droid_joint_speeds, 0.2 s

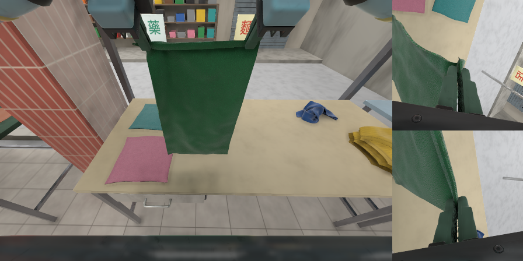R joints 130 29 -68 103 78 -107 -20, 493 -121 1333, 64 0 -76, 76 0 64, 4. L joints 131 28 -69 103 79 -106 -19, 490 113 1330, 64 -1 -77, 77 -1 64, 4. Torso joints 475. Base. Head 0 45. Camera 148 0 1398, 71 0 -71, 0 -100 0

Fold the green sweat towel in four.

[0.00, 0.00, 0.00, 0.00, 0.00, 0.00, 0.00, 1.00, 0.00, 0.00, 0.00, 0.00, 0.00, 0.00, 0.00, 0.99, 0.000, 0.000, 0.000, 0.00, 0.00, 0.00]
